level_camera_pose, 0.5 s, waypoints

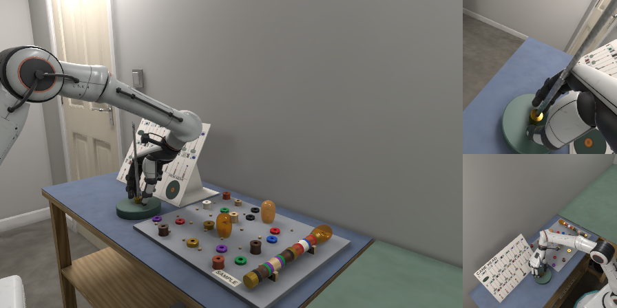R -292 377 973, -22 97 -13, -68 -6 73, 38, tips 21 36 177, 34 96 178, 9 95 178, -14 57 94, -30 55 85. Base. Camera 429, 0 24 97, 100 0 0
R427594493478597487432494573038t500500500i500500500m500500500r500500500l500500500 B500500500

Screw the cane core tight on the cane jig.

R426594494487596475403493523037t500501499
